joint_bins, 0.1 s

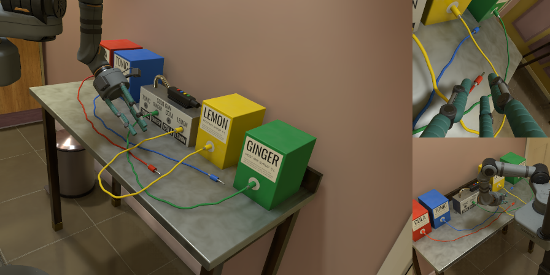R joints 34 -76 76 106 141 -65 109, 460 -118 107, 13 -82 -55, 8 -55 83, 34. Torso joints 910. Camera -81 -893 605, 65 59 -47, 72 -68 15

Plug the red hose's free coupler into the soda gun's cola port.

127 134 141 118 126 125 132 67 128
